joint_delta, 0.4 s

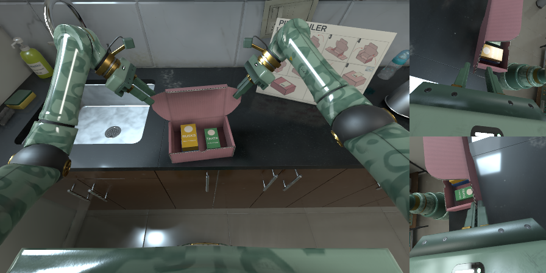R joints 68 16 -40 54 122 -120 -27, 578 -108 1021, -15 60 -79, 99 11 -11, 2. L joints 52 21 -16 80 120 -135 -1, 543 174 1039, 0 -62 -78, -99 -13 10, 36. Torso joints 379. Base. Head 0 54. Camera 125 0 1406, 58 0 -81, 0 -100 0

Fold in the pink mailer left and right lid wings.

R500500500500500500500501 L484466516489458502480490 E500500
